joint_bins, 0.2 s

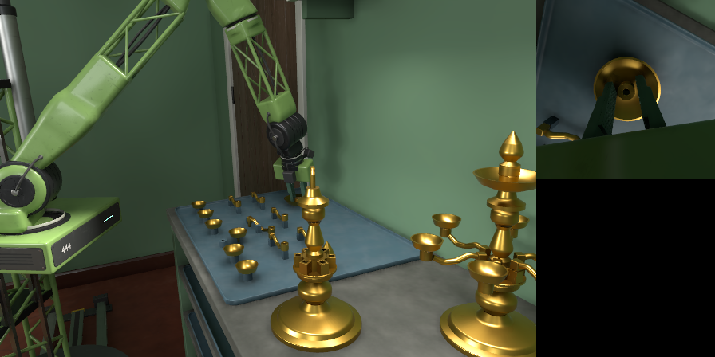R joints -19 40 119 57 16 -104, 733 297 773, 11 29 -95, 93 -36 0, 31. Torso joints 538. Base. Camera 809 -926 1170, -13 96 -25, 99 13 -5

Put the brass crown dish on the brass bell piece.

128 128 128 128 128 128 24 128 128 128 128
